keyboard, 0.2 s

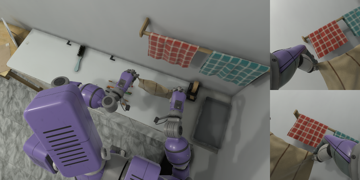R 138 861 325, 9 68 73, 28 -72 64, 0, tips 14 41 125, 21 50 125, 4 49 126, -13 47 122. L -65 852 414, 42 68 60, -28 73 -63, 0, tips 15 -41 125, 23 -50 126, 4 -46 124, -12 -47 122. Base. Camera 1965, -8 93 36, 100 8 0

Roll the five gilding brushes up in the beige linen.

R> r6 s1 i1 e1 l2 L> a3 f1 w1 j1
